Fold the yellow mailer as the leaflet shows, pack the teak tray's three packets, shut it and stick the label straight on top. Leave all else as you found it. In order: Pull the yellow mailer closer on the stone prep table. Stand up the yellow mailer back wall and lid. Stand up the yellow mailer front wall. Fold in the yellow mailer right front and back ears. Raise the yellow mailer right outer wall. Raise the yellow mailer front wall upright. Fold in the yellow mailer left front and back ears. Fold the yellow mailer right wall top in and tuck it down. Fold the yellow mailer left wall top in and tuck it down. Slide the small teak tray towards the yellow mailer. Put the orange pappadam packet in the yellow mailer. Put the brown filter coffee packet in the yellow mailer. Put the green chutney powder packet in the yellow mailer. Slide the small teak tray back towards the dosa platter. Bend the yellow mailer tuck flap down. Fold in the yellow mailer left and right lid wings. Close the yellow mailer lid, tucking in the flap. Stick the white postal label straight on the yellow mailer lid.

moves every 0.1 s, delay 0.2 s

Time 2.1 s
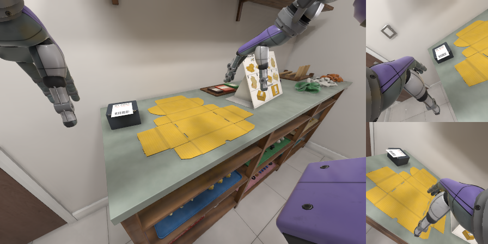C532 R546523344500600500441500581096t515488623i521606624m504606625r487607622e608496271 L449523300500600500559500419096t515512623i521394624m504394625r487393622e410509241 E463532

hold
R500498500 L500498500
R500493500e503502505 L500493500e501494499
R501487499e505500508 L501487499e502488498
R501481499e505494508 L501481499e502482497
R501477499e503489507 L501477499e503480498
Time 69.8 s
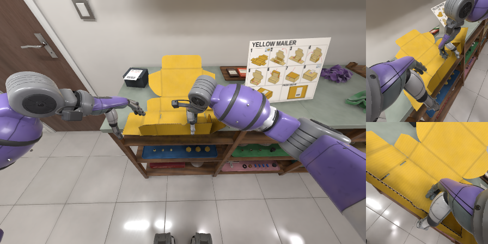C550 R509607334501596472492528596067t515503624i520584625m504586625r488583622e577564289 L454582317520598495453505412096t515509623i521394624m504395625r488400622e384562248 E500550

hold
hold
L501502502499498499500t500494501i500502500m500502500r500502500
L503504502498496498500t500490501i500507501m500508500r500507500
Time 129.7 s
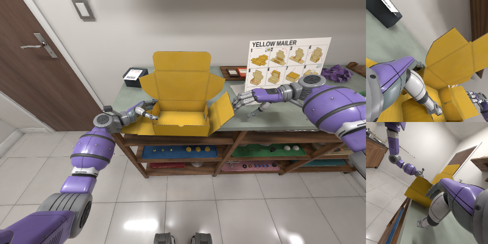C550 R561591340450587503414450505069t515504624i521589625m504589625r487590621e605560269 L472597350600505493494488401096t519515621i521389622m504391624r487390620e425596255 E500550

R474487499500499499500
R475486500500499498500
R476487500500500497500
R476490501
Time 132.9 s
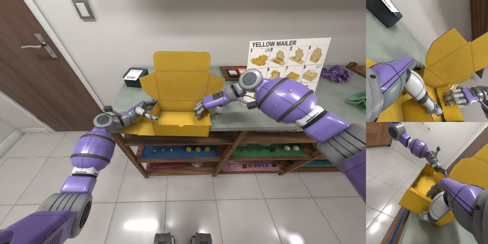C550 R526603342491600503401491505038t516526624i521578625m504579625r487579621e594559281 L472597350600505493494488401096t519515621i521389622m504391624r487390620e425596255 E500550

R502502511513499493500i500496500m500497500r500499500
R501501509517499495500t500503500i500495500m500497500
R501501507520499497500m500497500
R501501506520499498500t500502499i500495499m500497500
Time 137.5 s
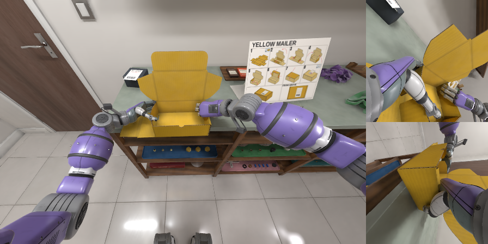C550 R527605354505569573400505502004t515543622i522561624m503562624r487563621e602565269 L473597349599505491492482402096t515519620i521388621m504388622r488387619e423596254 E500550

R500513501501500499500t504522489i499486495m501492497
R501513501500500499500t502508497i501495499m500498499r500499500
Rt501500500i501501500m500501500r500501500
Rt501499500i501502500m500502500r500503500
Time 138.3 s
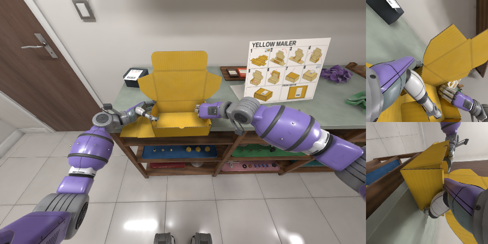C550 R527607354505568573400505502010t514539623i522563624m503564624r487565621e601566269 L473597349599505491492482402096t515519620i521388621m504388622r488387619e423596255 E500550

R501512502i500498500
R502514501i499497500
R503516501
hold
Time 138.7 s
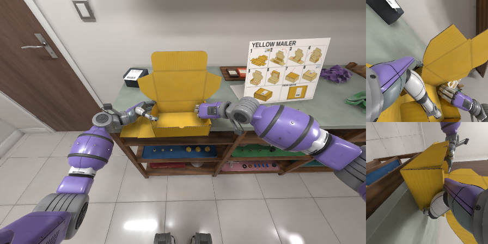C550 R526607354505568573400504502010t514538622i522563624m503563624r487563621e601566270 L473597349599505491492482402096t515519620i521388621m504388622r488387619e423596255 E500550

Rt501502500i500499500
hold
hold
R502505504500496499500t500496500i500502500m500503500r500503500 L491497503
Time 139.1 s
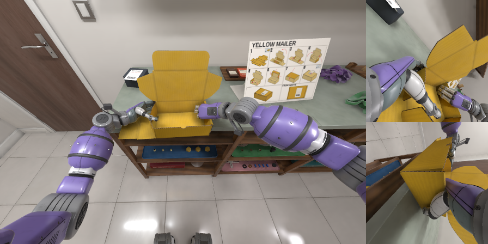C550 R527608354505569572400505503008t515539622i521562625m503563624r487563621e601566270 L473597349599505491492482402096t515519620i521388621m504388622r488387619e423596255 E500550

R501498505497492498500t500493501m500502500r500502501 L481493505
R500493505496493498500t501486501i500507500m500506500r500506501 L470489504501498504500
R497491501494497498500t501490501i500503500m500502500r500502501 L465486501502497509500
R497493496492501497500t500489501i500508501m501507501r500507500 L461483497503496513500
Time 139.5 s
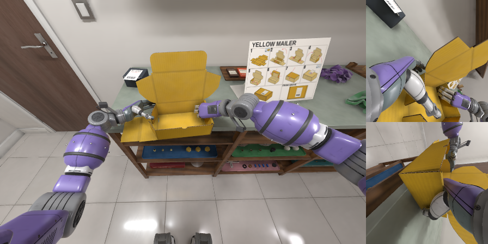C550 R526607355502573569400507495018t515532623i521565625m503565624r487566621e600562272 L466594349599507492494482402096t515519620i521388621m504388622r488387619e420594255 E500550

R497494495490503497500t499496501i500504501m501503501r500503500 L461481495504495516500t500497501i500502501m500502501r500503501
R498496495490504497500t499493501i500507501m500507501r500507500 L473487493504497517500t500494502e469485489
R498496496490504497500t500498500i500502500m500502500r500502500 L489494491503500516500t500486504i500506502m500504501r500505502
R498497495489504497500t500494500i500506500m500507500r500506500 L497498489502502515500t500497502i500503502m500504502
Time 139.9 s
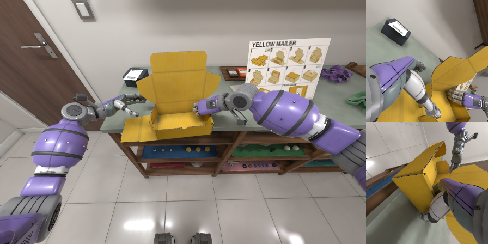C550 R526604352508582557401511498037t515521625i522573626m504573625r487573622e598559276 L451588348595531499503487401096t515515621i521390622m504390623r488389620e408588251 E500550

R497495495489504497500t500499500i499501500m500501500r500501500 L498498489502502515500t500496501i500502501m500502501r500504502
R498497495490504497500t500494500i499506500m500506500r500506500 L497499489502502514500t500483502i500510502m500506501r500503501
R497496495490505497500t500498500i500502500m500501500r500502500 L497498489502502515500t500499500i500502501m500503501r500503501
R498498495489505497500t500493500i500507500m500507500r500507500 L498499489502501515500t500504500i500500501m500503501r499504500
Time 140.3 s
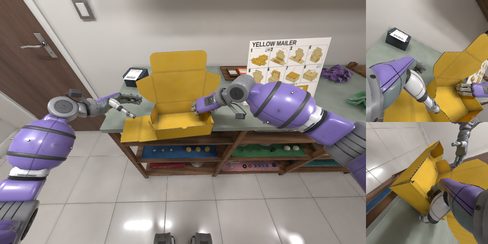C550 R525603350513588545401514501043t515518624i521576626m504576625r487577622e595557280 L450588344588548498503490401096t515505624i521396624m504393624r488394622e401584248 E500550

R498498495490505497500t500498500i500501500m500501500r500501500 L499499490502501515500t500505500i500502501m500505501r499506500
R499500494490506497500t500494500i500506500m500506500r500506500 L500501491502501515500t500499500m500505500
R498499494490506497500t500498500i500502500m500502500r500502500 L501502492502502515500t500496500i500499500m500502500r500501500
R498500493490506497500t500493500i500507500m500507500r500507500 L503505494501501515500t500497500i500501500m500504500r500503500
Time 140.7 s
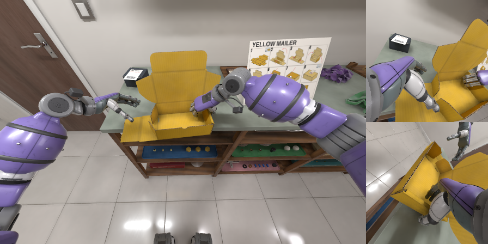C550 R524603348520593531402519506053t515512624i521581626m504581625r487582622e592555284 L449588339576566498503494400091t515506625i521400625m504400625r487400622e396580247 E500550

R499500494490506498500t500498500i500502500m500502500r500502500 L504507496501501515500t500495500i500505500m500505500r500505500
R499500494490506498500t500493500i500506500m500507500r500506500 L506509498501501515500i500506500
R499500494490506497500t500497500i500503500m500503500r500502500 L508511499502501515500t500495500i500504500m500505500r500505500
R498501493491506497500t500492500i500508500m500508500r500508500 L508512499501501515500t500497500i500505500m500504500r500504500
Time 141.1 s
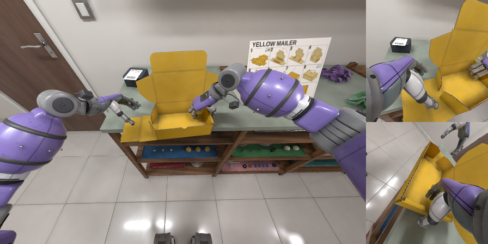C550 R524602344525596516403523511064t515507625i521587626m504587625r487587622e589554287 L450592338560580499503496400081t515501625i521404625m504405625r487404622e394577248 E500550

R498500494491506498500t501497500i500503500m500503500r500503500 L508512499501500514500t500496500i500505500m500505500r500505500
R499500494490506498500t501493500i500506500m500507500r500507500e493494506 L508512499501500515500t500496500i500504500m500504500r500504500
R499501495491506498500 L508512500502501514500t500499500i500501500m499500500
R498503496494504498500t500496500 L505507500501501509500t500489500i500507500m500503500
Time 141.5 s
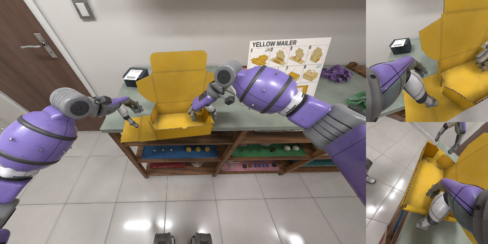C550 R523603341529596500405528516078t515501625i521593626m504593625r487594622e585553289 L452597337542591500503499400072t515496625i521409625m504410625r487410622e396578251 E500550

R498506498 L502503500t500499500i500502500m500501500
R498507499 L500501500500500501500t500492500i500505500m500504500
R499508500 Lt500504500i500499500m499500500
R499508500 L500500500i500499500m500499500
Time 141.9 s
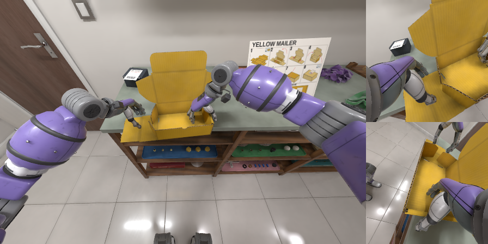C550 R523605340531595494407531517085t515496625i521596626m504597625r487597622e584553290 L453599337534594501502500400063t515491625i521413625m504412625r487411622e397578253 E500550

R498508500t500501500 Lm500499500
R498509500i500501500r501499500
R498511500t500509501i500499500m500499500r501495500
R499512499t501515502i500497500m500497500
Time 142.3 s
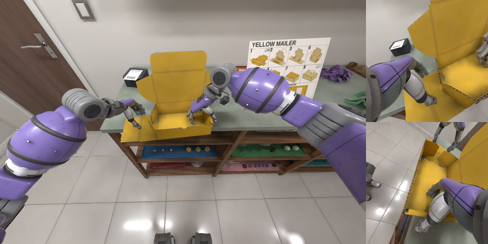C550 R522606340530595495406530517087t515493624i521594626m504596625r487597622e583554290 L453599338534594501502500400067t515494625i521412625m504412625r487411622e397578253 E500550

Rt500512502i500499500m500498500
Rt500508502i500501500m500499500
Rt500506502m500502500
Rt500505501i500502500
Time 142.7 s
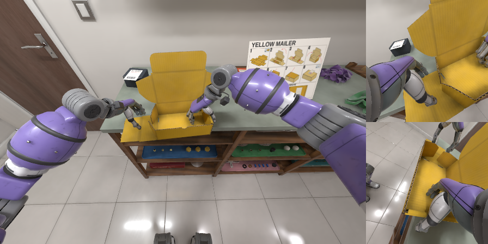C550 R522606341528596495406529518086t514493623i521593626m504595625r488592622e583555290 L453599338534594501502500400067t515494625i521412625m504412625r487411622e397578253 E500550

Rt501506502i500503500
Rt501506501
Rt501505501 L500500503
Rt501508502
Rt501506502 L499501502
R500511499m500501500 L499501501
Ri500504499
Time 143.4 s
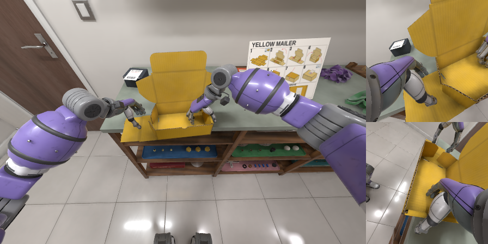C550 R522606341528596495406528518087t515492623i521593627m504595625r488592622e583555290 L453599338534594501502500400067t515494625i521412625m504412625r487411622e397578254 E500550

Rt501512502i500501499m500499500 L507504501500498500500t500498500i500501500m500501500r500502500
Rt501516503i500499500 L520509500500495500500t500490500i500506500m500503500
Rt501514502 L530511501500495500500t500497500i500502500m500501500
Rt500510502i500501500 L530507502t500502500i500499500
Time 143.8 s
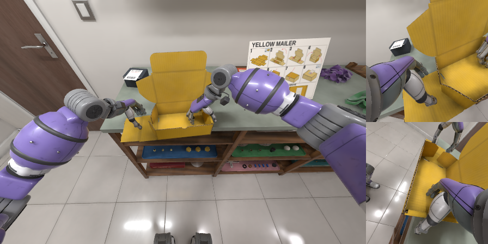C550 R522606341528596495406529517086t515493624i521593626m504595625r488592622e583555290 L457601338534594502505500400063t515491625i521414625m504413625r487412622e400580254 E500550

Rt500507502i500502500m500501500 L526503504
Rt500505501 L524501505
Rt500505501i500503500 L524501505
Rm500501500 L524501504
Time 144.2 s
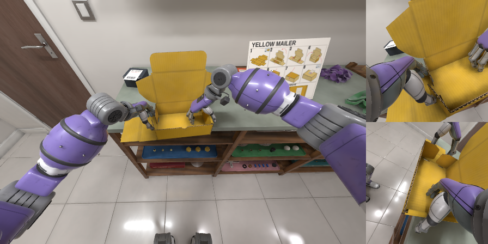C550 R522606341528596495406529518086t514492624i521593626m504595625r488592622e583555290 L468603339534594503508500400064t515493625i521414625m504413625r487413622e408585259 E500550

Rt501505501 L525500504
L524501504i501499500
Rt501505501i500505499m500501500 L519500504
Rt500504501 L510501503t501501499
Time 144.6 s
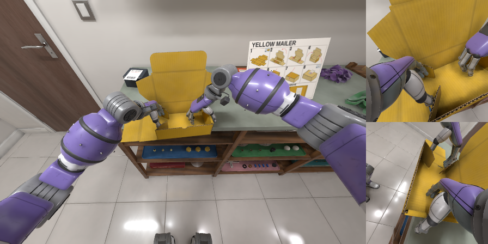C550 R522606341528596495406528518086t515493623i521593626m504595625r488592622e583555290 L478602340534594503507500400065t514493625i521413626m504413625r487413622e415587263 E500550

hold
Lt502501499i500501500m501500500
L492500500
L479498498
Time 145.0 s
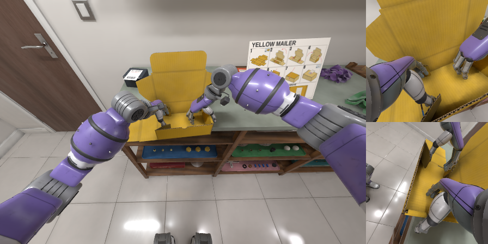C550 R522606341528596495406528518086t515493623i521593626m504595625r488592622e583555290 L480602340534594503508501400065t515493624i521413625m504413625r487413622e417588265 E500550

L467494497499501501500m500499500
L464488495499502502500t500501501
L467476494500506504500i500499500
L471465491501510506500t499500501
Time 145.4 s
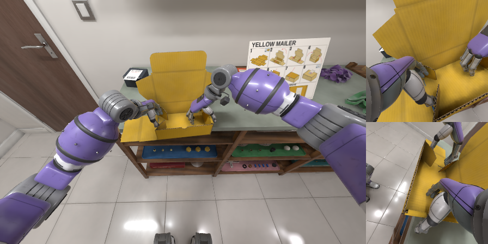C550 R522606341528596495406528518086t515493623i521593626m504595625r488592622e583555290 L470600339533594502506500400065t516494624i521414626m504413625r487413622e409584261 E500550

L476465489504513508500
L480474486507515508500
L484487484509516507500
L485493483510515506500
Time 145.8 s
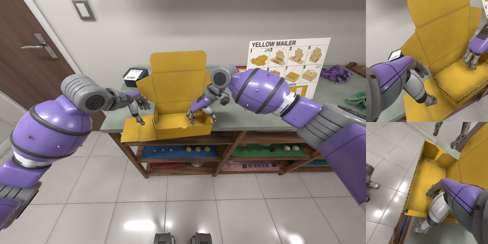C550 R522606341528596495406528518086t515493623i521593626m504595625r488592622e583555290 L459587334524597503489506401066t515494625i521413626m504413625r487413622e398576259 E500550

L485496483511515506500
L486497483511515506500e472479467
L486497483511516505500
L485497483511515505500
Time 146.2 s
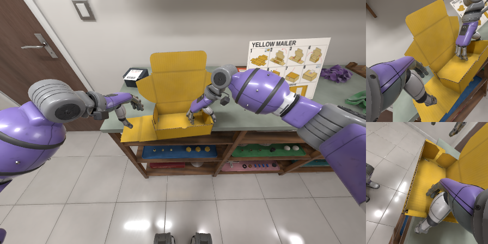C550 R522606341528596495406528518086t515493623i521593626m504595625r488592622e583555290 L453584326517598515467519408066t515494625i521413626m504413625r487413622e387569247 E500550

L488498487509512504500
hold
L499501500501502501500
hold
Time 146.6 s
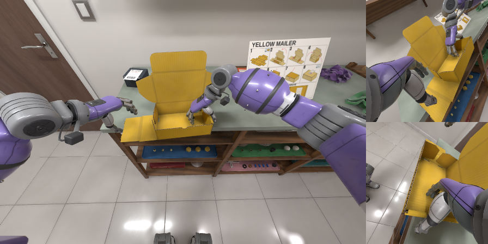C550 R522606341528596495406528518086t514493623i521593626m504595625r488592622e583555290 L449583321514596524451528417066t515494625i521413626m504413625r487413622e380559237 E500550

L499501501
Lt505497500i500497500
Lt531480499i501485498m500490501r500496500
Lt552456486i503462487m500472500r499484499
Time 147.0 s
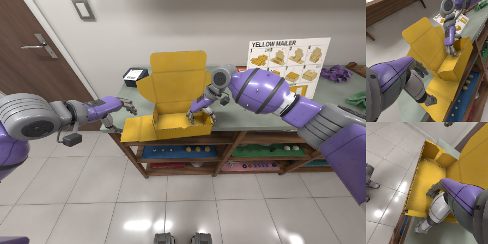C550 R522606341528596495406528518086t515493623i521593626m504595625r488592622e583555290 L449583321514596524451528418065t516493625i521412626m504413625r487413622e380559236 E500550

Lt549435468i504455478m500450488r497465493
Lt517427455i504466479m500449478r496451479
Lt488442461i502483487m500465478r496462478
Lt482467477i501491492m500486489
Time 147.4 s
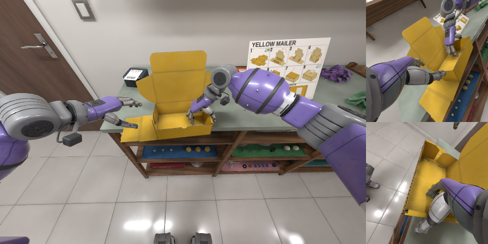C550 R522606341528596495406528518086t515493623i521593626m504595625r488592622e583555290 L448583321514596524451528418049t575429596i525366606m504363616r484376614e380559236 E500550

Lt488488492i501495494m500494494r499493493
Lt494498500
Lt497499501i500498497e503507500
Li500497497e508518499
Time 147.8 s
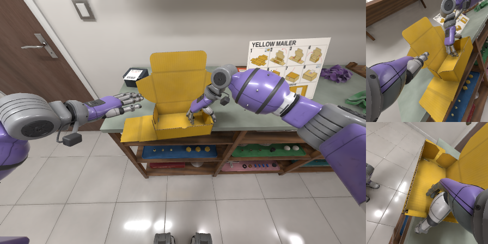C550 R522606341528596495406528518086t515493623i521593626m504595625r488592622e583555290 L448583321514596524451528418028t557396574i527359600m504347602r482355598e380559236 E500550

Le513527499
Le516530500
L500502500i500499498e518529499
L495511488501501499500t501500500e511520478
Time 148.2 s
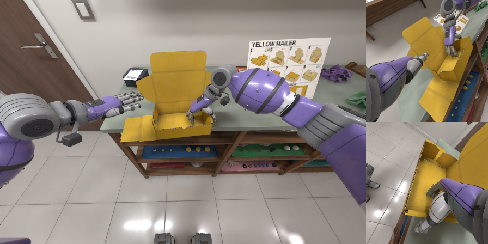C550 R522606341528596495406528518086t515493623i521593626m504595625r488592622e583555290 L448583321514596524451528418029t555396574i527356597m504346602r482355598e384568236 E500550

L490524473502502498500i500501500e505511451
L486533462502502498500e504505434
L486534460503502498500t498500500e509501431
L485534460503502498500t499500500e514497431
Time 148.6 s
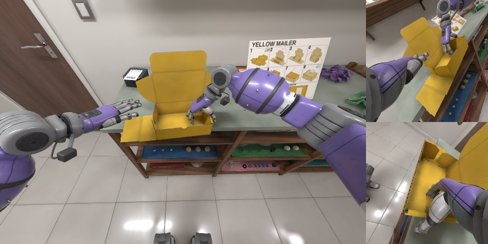C550 R522606341528596495406528518086t515493623i521593626m504595625r488592622e583555290 L445591312517595526450531419029t556396574i526357597m504346602r482355598e388574220 E500550

L485535460503503498500
L487536463502503498500
L489540467502503498500e516488456
L495545479504503498500e517500474
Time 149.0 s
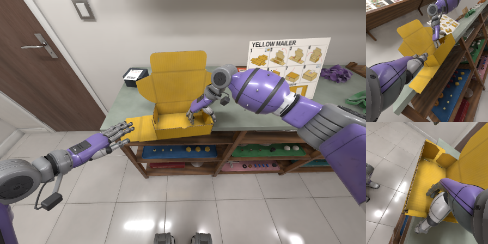C550 R522606341528596495406528518086t514493623i521593626m504595625r488592622e583555290 L440604296521593530448537423029t555396574i526357597m504346602r482355598e393570193 E500550

L502551492505503497500e515511492
L506555501504503497500e515522504
L507552506504503497500e520529509
L507538515503502498500
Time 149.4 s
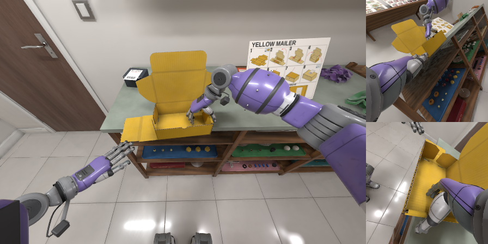C550 R522606341528596495406528518086t514493623i521593626m504595625r488592622e583555290 L440624290526590535447544428029t555396574i526357597m504346602r482355598e400574187 E500550

L506517526502501499500
L506506533
L505501532
L503493522
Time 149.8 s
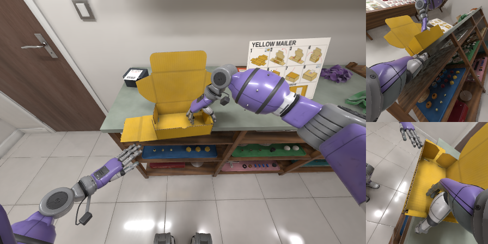C550 R522606341528596495406528518086t514493623i521593626m504595625r488592622e583555290 L443634299529588537446547430029t555396574i526357597m504346602r482355598e404583196 E500550

L501484510
L500477503500502501500
L500475502499503501500
L500475503498505502500m500499499
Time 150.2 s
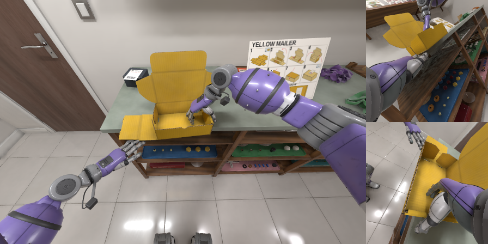C550 R522606341528596495406528518086t514493623i521593626m504595625r488592622e583555290 L444629304529589537445547430029t555396574i526357597m504347603r482355598e400583201 E500550

L501476504496507503500i500501501
L503474506496509504500m500498498
L505473507495511504500
L507477508495512505500i500498499m501498497
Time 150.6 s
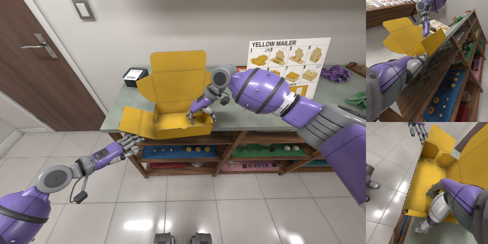C550 R522606341528596495406528518086t515493623i521593626m504595625r488592622e583555290 L444619305527591530437540434027t555396574i527360600m504348604r482355598e393577207 E500550

L509480509495512505500i500498498
L511483509495511505500i500497498
L512485509495511505500i500496496m502497496
L509490507497508504500i500496496
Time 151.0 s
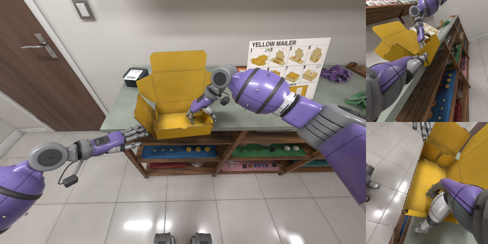C550 R522606341528596495406528518086t514493623i521593626m504595625r488592622e583555290 L448609308523596517423529444028t555396574i527357598m504348603r482355598e386572220 E500550

hold
L493506499501500499500i500501500m502498498
L484511497502498497500i500503503m502498498
L475514494502498496500i500501500m502499499
